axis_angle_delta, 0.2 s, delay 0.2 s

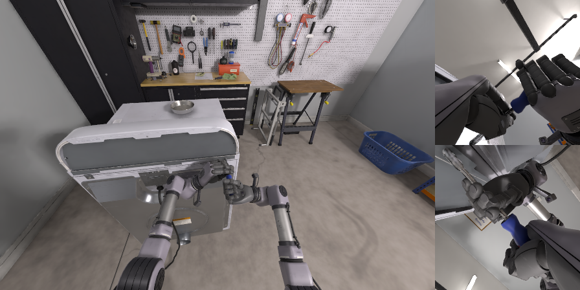R 550 -39 965, -19 32 93, -3 94 -33, 0, tips 20 63 108, 21 39 63, 5 37 63, -11 35 62, -27 35 60. L 637 -56 903, 18 -98 -3, 0 3 -100, 0, tips 14 -47 122, 21 -51 125, 5 -46 123, -11 -48 122, -30 -55 109. Base. Head 0 40. Camera 243 -1 1385, 76 0 -64, 0 -100 0

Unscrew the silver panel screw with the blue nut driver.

right position: 0.0 3.9 -3.6; rotation: -0.98 -0.20 -0.01 48.0; thumb: 0.6 2.0 -1.9; index: 0.0 0.5 0.0; middle: 0.0 0.8 0.4; ring: 0.0 0.2 -0.7; little: 0.0 0.2 -1.1
left position: 0.5 0.7 0.4; rotation: 0.15 -0.06 0.99 0.2; gripper: 0.0; thumb: 0.7 -3.5 -2.3; index: -0.2 2.4 -1.3; middle: 0.0 0.8 -0.6; ring: 0.0 0.6 -0.3; little: 0.0 0.3 -0.1
base: 0.0 0.0 0.0
